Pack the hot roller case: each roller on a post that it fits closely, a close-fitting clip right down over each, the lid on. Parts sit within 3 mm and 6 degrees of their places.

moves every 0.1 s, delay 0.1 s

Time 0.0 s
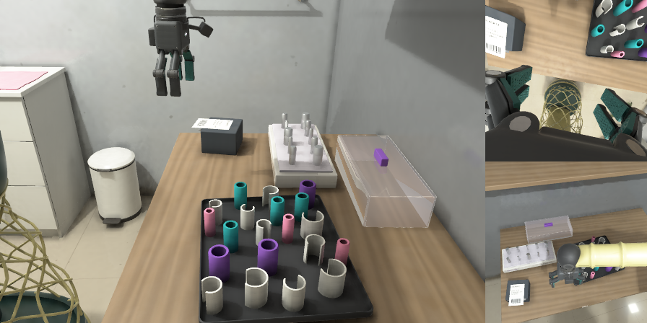C528 R463564462501600500487500401112e417486353

hold
B504500505
B516500518
B530501534
R505503502 B542502548
R502502503 B550502556
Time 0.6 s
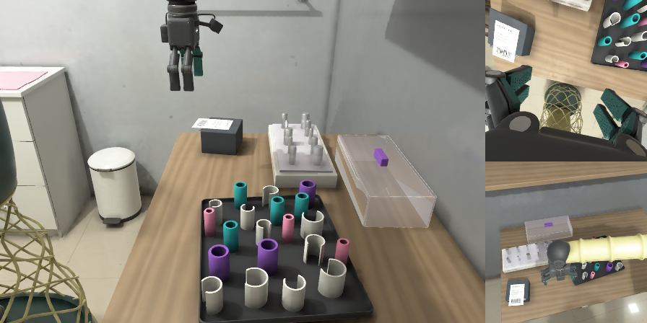C528 R470563473501600500495500400112e429486359

B553503558
B551503557
B544502548
B533501535
B518501520
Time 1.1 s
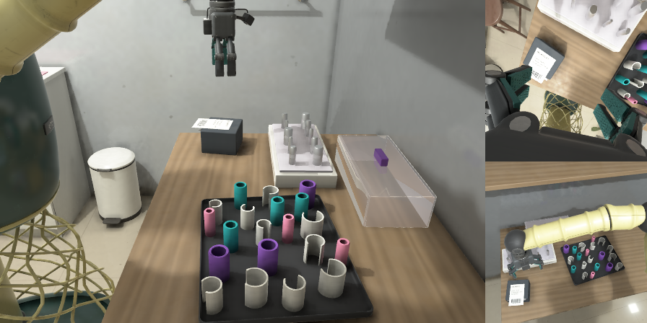C528 R488564504500600500513500401112e471486386

R497497498
R498498498
hold
hold
hold
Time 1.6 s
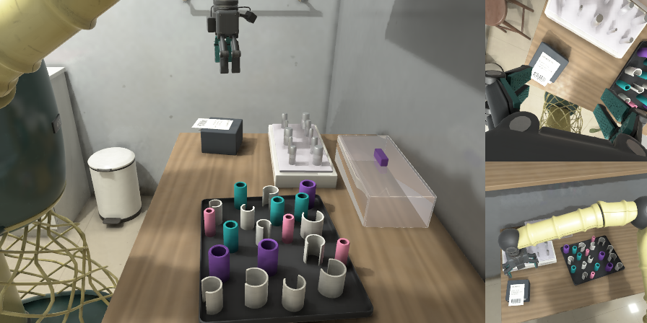C528 R490563509501600500517500401112e478486391

hold
hold
hold
R500501499500500500460
R501504491500500500460
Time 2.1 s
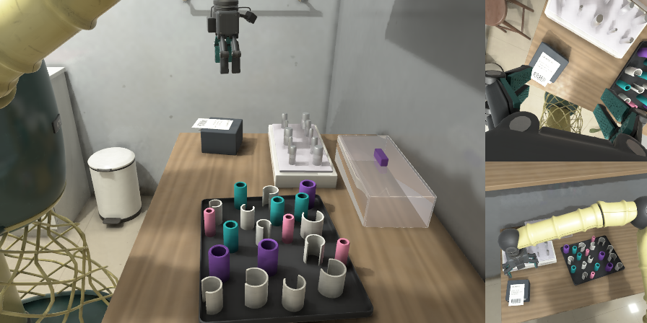C528 R490564509501600500517500401112e478486391

R502509480500500500460
R504514468500500500460
R505518460500499500470
R505520456
R506521456
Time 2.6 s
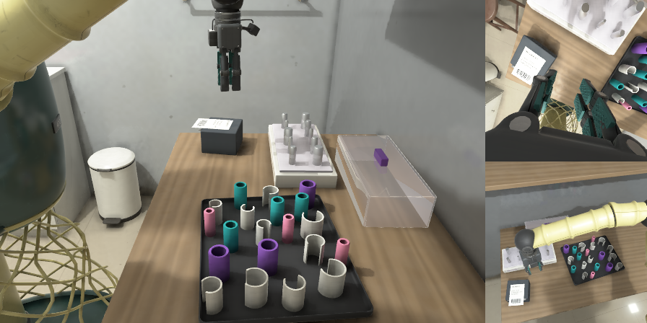C528 R492570496501600500517500402044e478489379

R506520456
R506520456
R506521456
R505522456500499501500
R505522457
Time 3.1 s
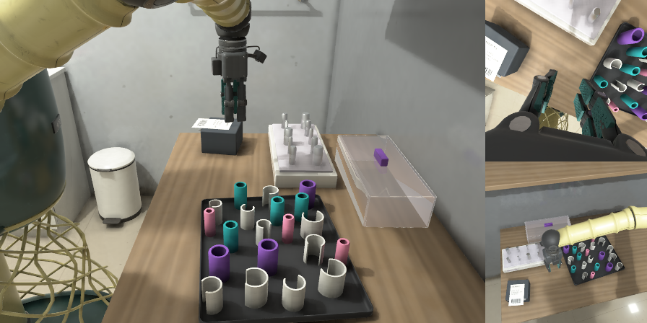C528 R495582469501600500518500402043e476496356

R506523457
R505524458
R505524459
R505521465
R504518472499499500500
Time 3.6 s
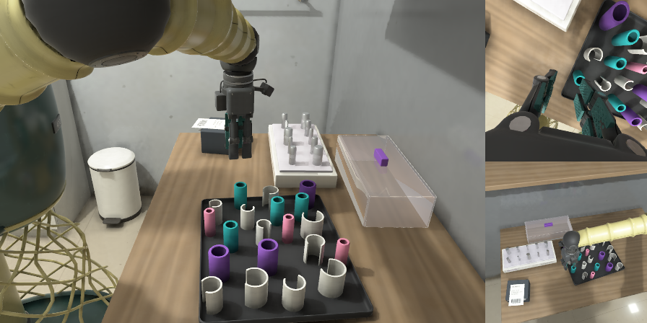C528 R498594448500600501519501402043e470506335

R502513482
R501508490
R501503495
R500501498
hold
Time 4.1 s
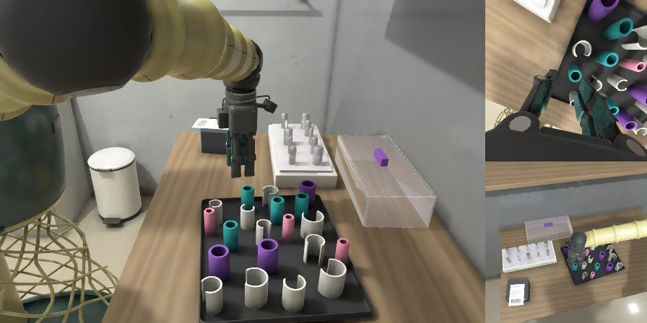C528 R499601439500600500520500402043e467510328

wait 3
R500500500
hold
hold
R507501492500500500493
R515503481
R524506470
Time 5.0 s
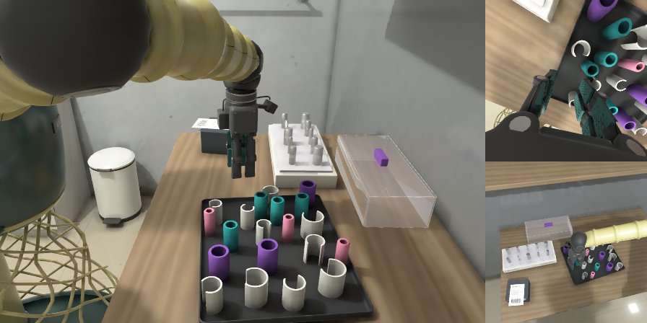C528 R499601438500600500520500402043e467511327

R530507463
R532507460
R531507461
R528506465
R524505471
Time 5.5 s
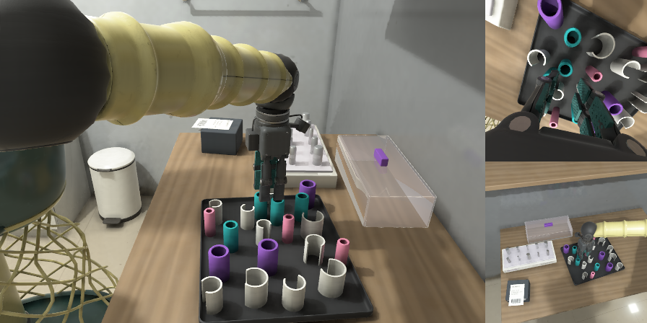C528 R514604420499600500520500402036e460517316

R517503481
R510501489
R504500495
R502500498
hold
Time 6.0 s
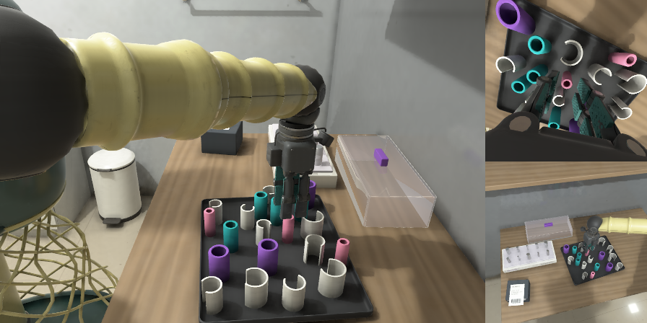C528 R524606408499600500520500402036e458520312

hold
hold
hold
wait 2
R499510500
R498520500
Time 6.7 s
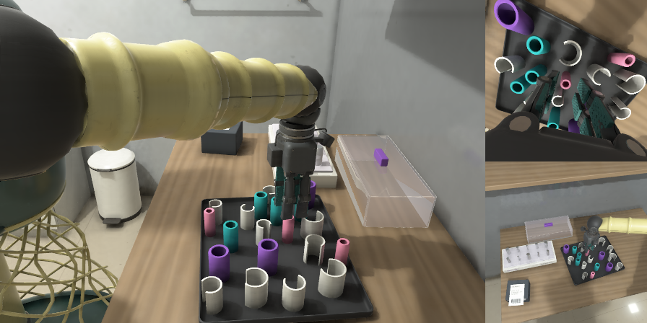C528 R524607408500600500520500402036e458520312

R498522500
R499516500
R499508501
hold
hold
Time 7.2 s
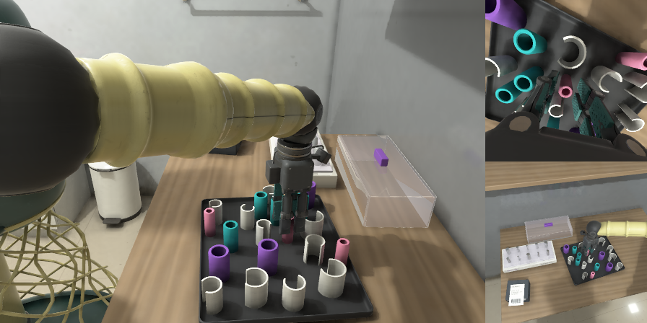C528 R524615408500600500520500402036e459523312

hold
R500499500500501500474
hold
hold
hold
R500494501
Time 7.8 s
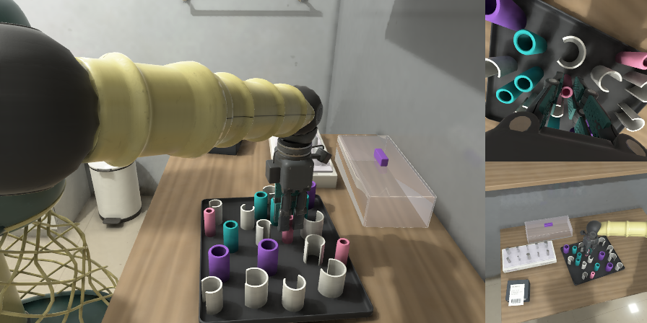C528 R524615407500600500519500402020e459523312

R500483501
R500470501
R499457501
R500452506
R502452514
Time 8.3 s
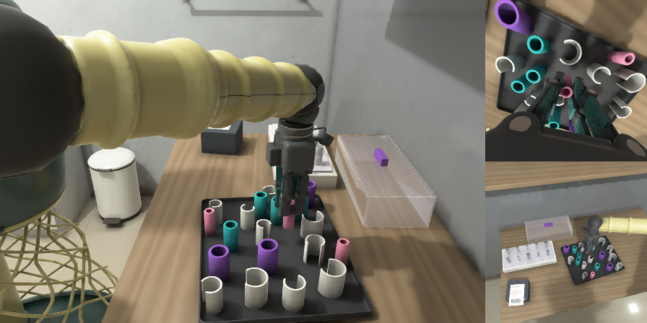C528 R524606408500600500519500402020e457518311

R504459526
R505471538
R505483547e523487534
R506492551
R506498551
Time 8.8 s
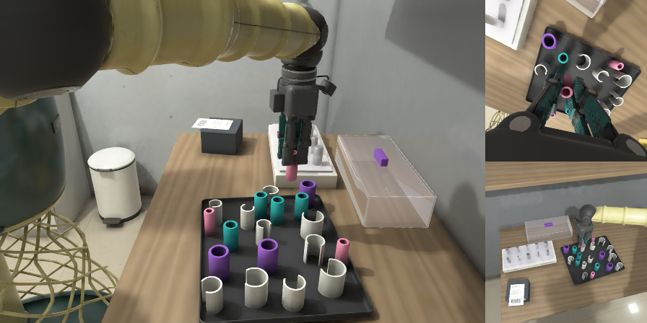C528 R526584423500600500519500402020e463508323

R506500551
R506500552
R506500552
R506500551
R507500551
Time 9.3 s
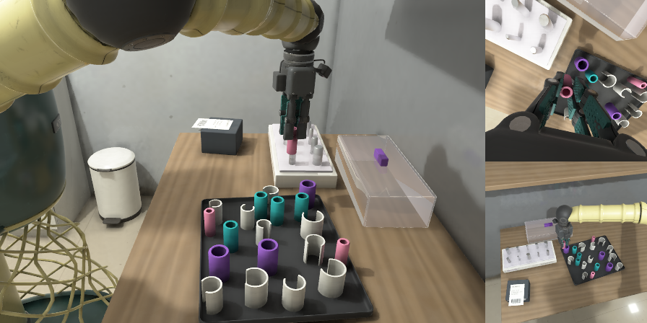C528 R529584449499600499519500402020e476504347

R506500551
R506501551
R506502547
R505503541
R503505530
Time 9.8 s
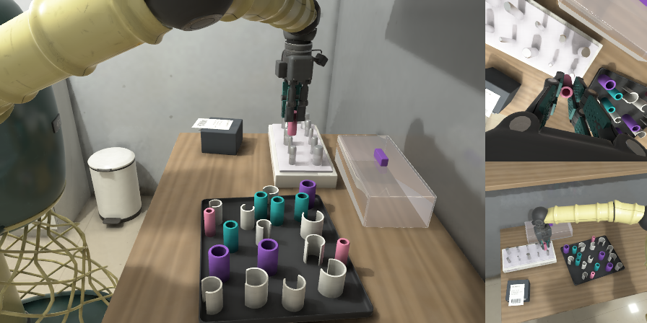C528 R533584479499600499519499402020e484504372

R502505517
R501504507
R500503502
R500502500
R500501500
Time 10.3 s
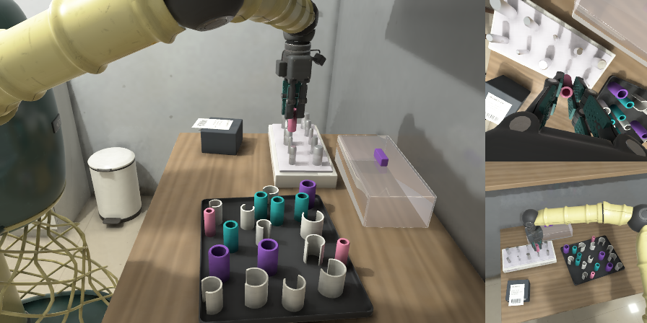C528 R534586488500600500519500402020e487505380

hold
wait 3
R499501500
R498503500
R498505501
R499505501
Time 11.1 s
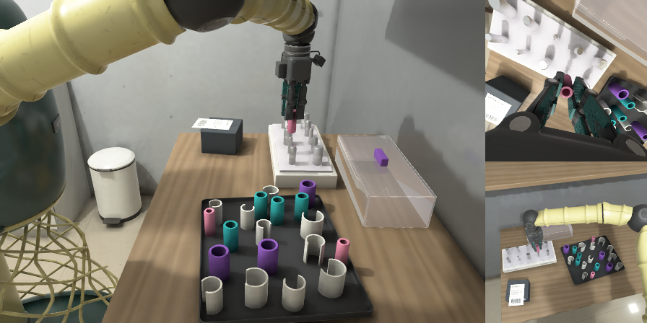C528 R533587488500600500519500402020e487506380

R500505500
R500505500
R500505500
R499505500
R499505500
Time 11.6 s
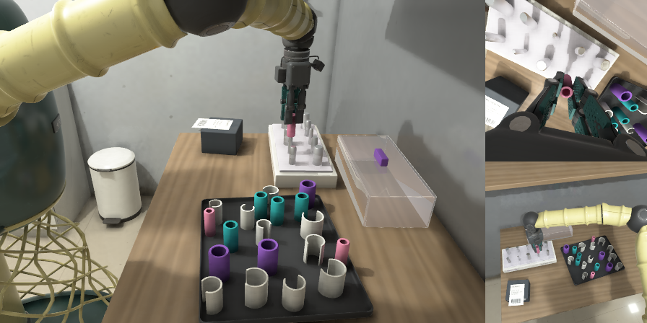C528 R533590488500600500519500402020e487507380

R500505500
R500504500
hold
hold
R500507500
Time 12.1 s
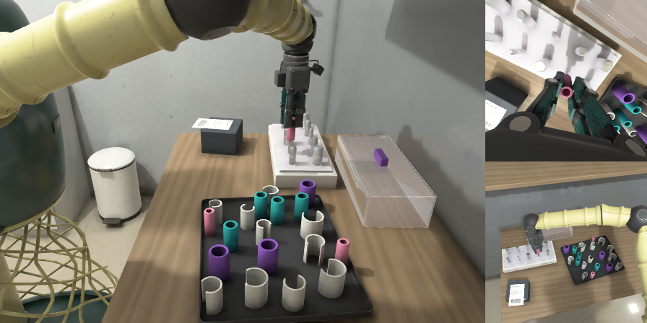C528 R533593488500600500519500402020e488508380

R500515501
R500520501
R500521500
R500516500
R500511500
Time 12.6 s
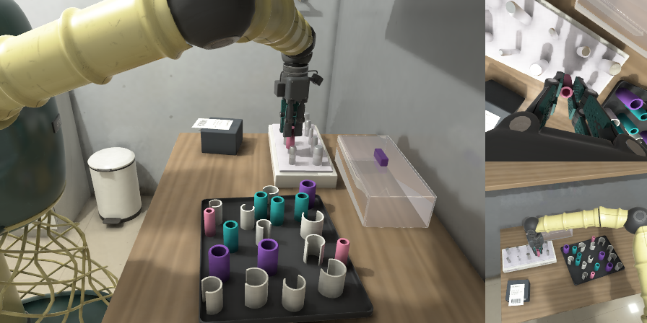C528 R533601488500600500519500402020e489512381

hold
R499502501500500500514
R499501501500500500510
R500500500
hold
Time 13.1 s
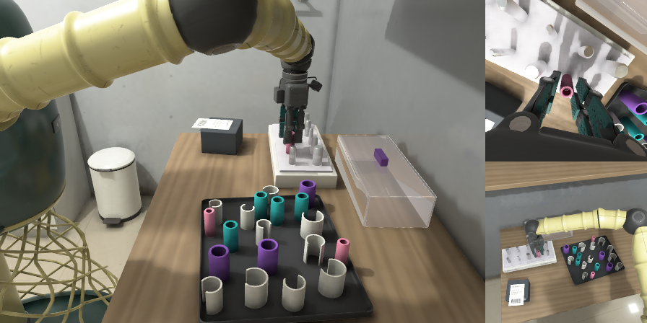C528 R533604488500600500519500402031e490513381

R500498500
R500495500
R500491500
R499486500
R498483498
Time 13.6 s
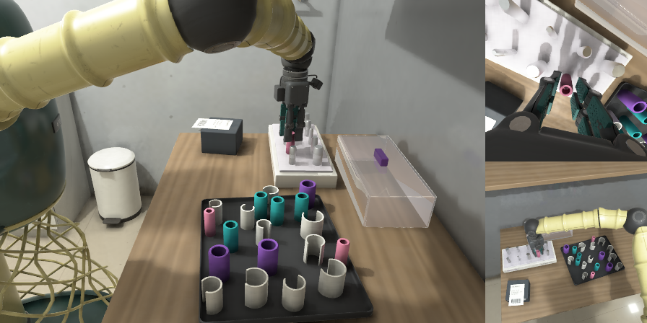C528 R533602488500600500519500402030e489512381

R494481486
R488481472500500500513
R482487460e485487459
R479495453
R477500451
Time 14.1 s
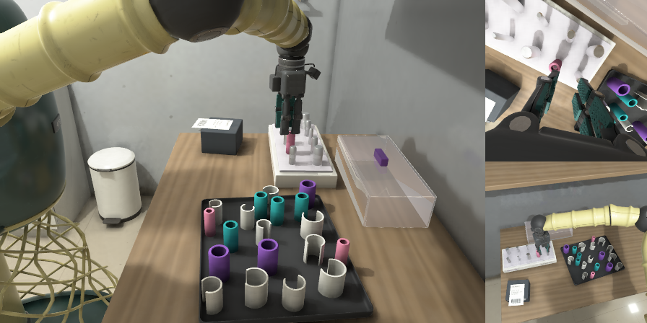C528 R529593477501600500519500402042e485506369

R477500450
R477500449
R477499449
R477500450
R478500450
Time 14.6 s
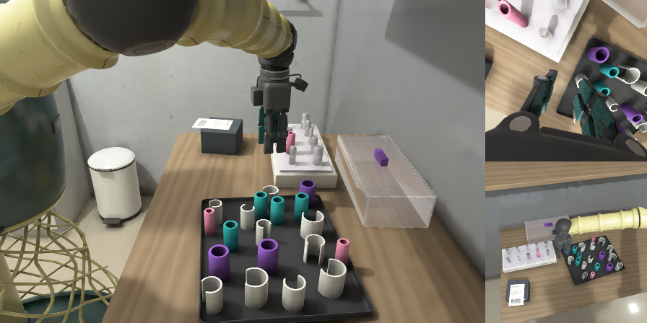C528 R518593453501600501519500402043e473506341

R478500450
R477500450
R477500449
R478501450
R478505451
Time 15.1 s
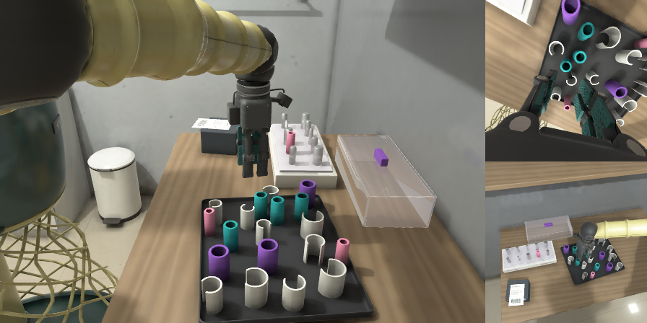C528 R505593426501600501519501402043e456510315

R479512454
R484522466
R490530479
R496526491
R499517497
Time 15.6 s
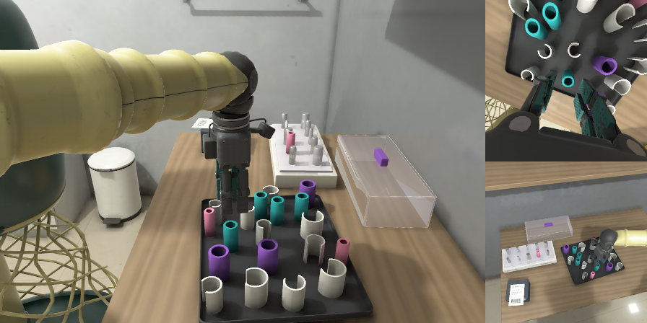C528 R495602402500600501519501402043e441521297

R499508499
R499503500
hold
hold
hold
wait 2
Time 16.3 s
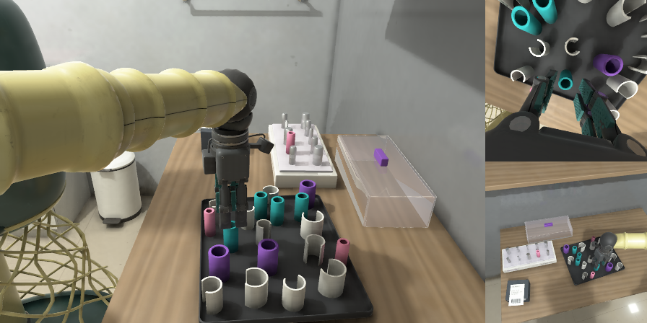C528 R495606401500600500519500402043e441523297

R500499501
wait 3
R499511501
R499521501
R499522501
R500515501
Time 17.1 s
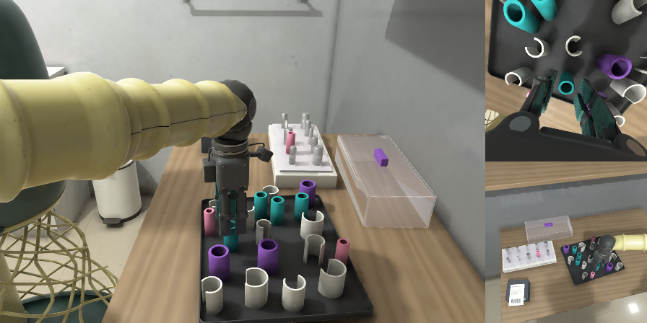C528 R495612401500600500519500402043e443524297

R499508501
hold
hold
hold
R500499500500499500474
hold
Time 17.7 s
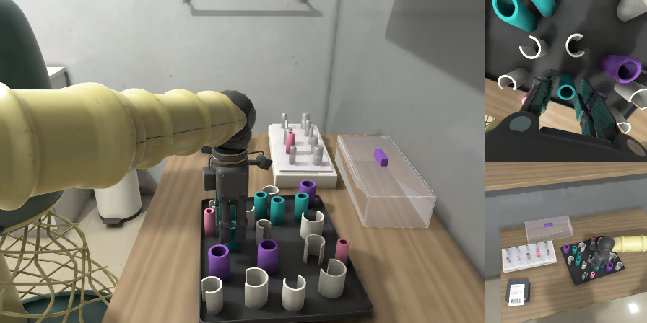C528 R494615401500600500519500402043e444525298

hold
hold
R500494501
R500483501
R500469501e493494496
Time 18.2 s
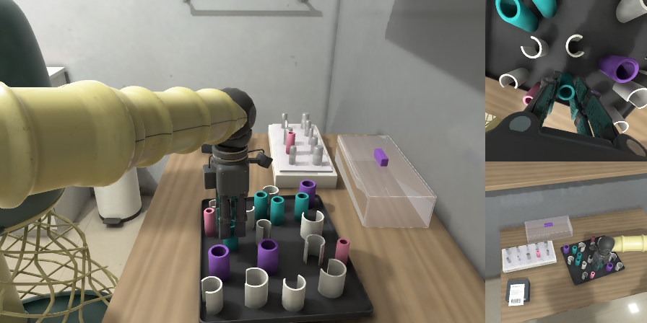C528 R495613401500600500520500402027e444525297

R500457502
R503452506
R507452514
R513459524
R519471535
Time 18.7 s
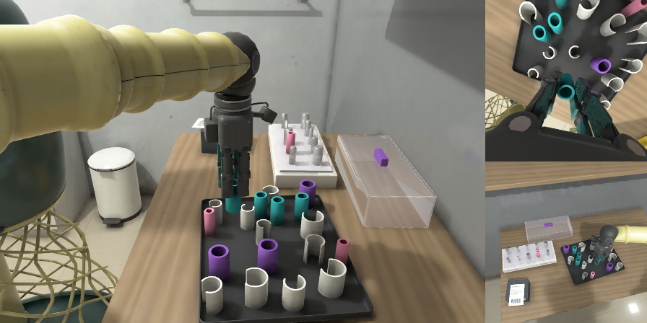C528 R496592404500600500519500402027e441517298

R522484542
R524494545
R525499546
R525500547
R525500547e531494543
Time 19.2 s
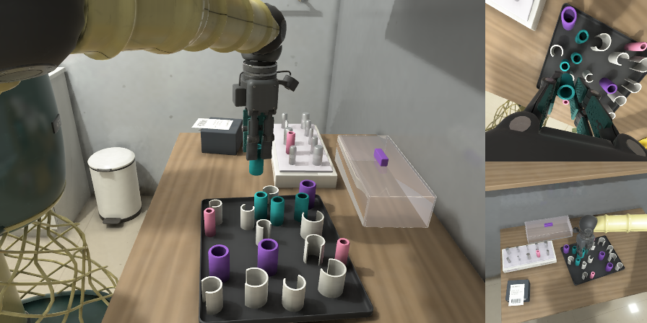C528 R509584428499600499519500402027e458505319

R525500546
R525500546
R525501546
R525501546
R525501546
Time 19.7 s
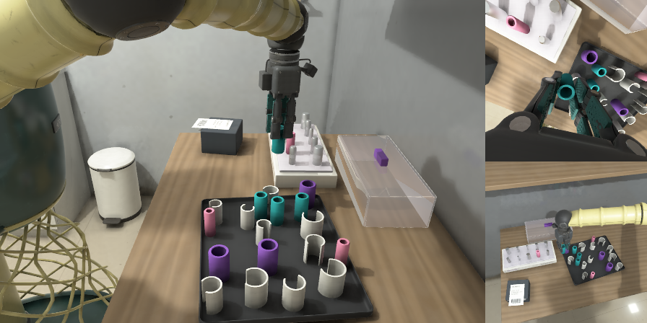C528 R523584454499600500520500402026e473502344

R523503542
R520507535
R514510525
R508510514
R503508505
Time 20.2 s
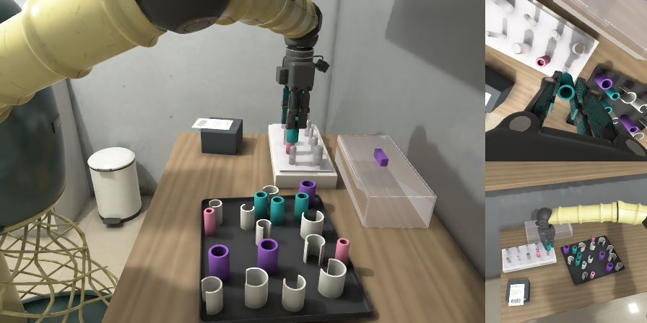C528 R533587472499600500520500402026e483504365

R501505501
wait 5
R500500500
hold
hold
hold
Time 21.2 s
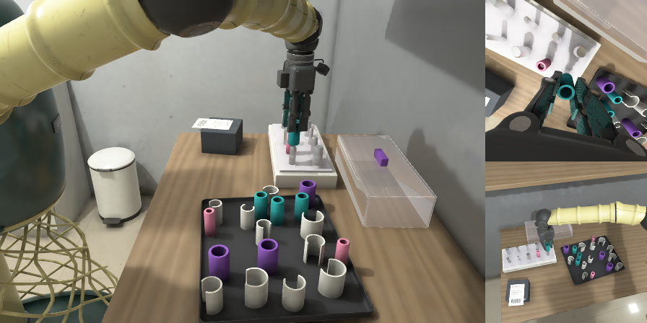C528 R533589473500600500520500402026e484505367

hold
R499501500
R499503500
R500504500
R500505500
R500506500
R500506500
